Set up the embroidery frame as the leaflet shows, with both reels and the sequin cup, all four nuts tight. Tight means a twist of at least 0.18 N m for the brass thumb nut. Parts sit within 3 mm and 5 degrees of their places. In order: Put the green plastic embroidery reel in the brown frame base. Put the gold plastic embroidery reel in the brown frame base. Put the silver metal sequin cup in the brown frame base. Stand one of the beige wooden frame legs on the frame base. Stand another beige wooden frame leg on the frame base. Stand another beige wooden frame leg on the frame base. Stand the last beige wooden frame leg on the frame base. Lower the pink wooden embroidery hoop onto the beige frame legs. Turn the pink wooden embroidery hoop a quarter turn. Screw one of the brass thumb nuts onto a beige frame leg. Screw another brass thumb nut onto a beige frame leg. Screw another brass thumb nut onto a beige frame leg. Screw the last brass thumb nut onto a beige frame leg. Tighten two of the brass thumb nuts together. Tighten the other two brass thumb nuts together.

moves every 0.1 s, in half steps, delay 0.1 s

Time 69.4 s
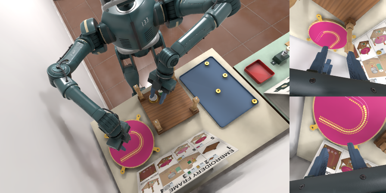C564 R439703276503597477548519586042e383640340 L473683323472587459582500443042e545627393

R478546455491574486500e512518492 L399520488524480484500
R478546455490574485500e507534488 L406536489524480486500
R478548455489574485500 L423560492525480488500
R476548454488574484500 L443580496525480488500
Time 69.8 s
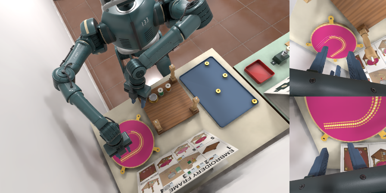C564 R434714266498595470588516545042e386646338 L453691320487596474590501456042e518627380

R478548455485574483500e510540489 L462594500523480489500
R476552454485574483500 L477602502524480491500
R474556450485568483500 L487602504523482491500
R477556451486556485500 L493598503519486493500
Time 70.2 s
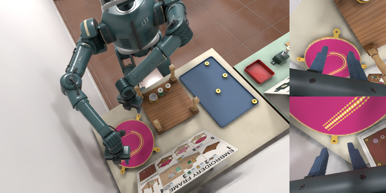C564 R429725256492592463600506492042e390655335 L447712321497600491595500470042e504639372

R482552462489536490500 L495586503515488495500
R490544474494516496500 L495574503510492497500
R496524487 L496560502504496500500e492546488
R500508496 L497546499e500540491
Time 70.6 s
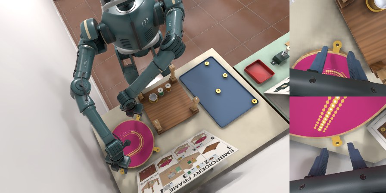C564 R427734250489591460597501475042e395663334 L446729321500600500597500476042e499651368

R500500500500500500500 L500526500500500500500
L500508500
hold
hold
R496516491 L499516498
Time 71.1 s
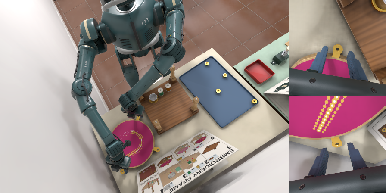C564 R427734250489591460597501475042e395663334 L446733321500600500597500476042e499654368

R495530485 L499532498
R497528488 L499528498
R498514492 L499516498
R498504496 L500506500
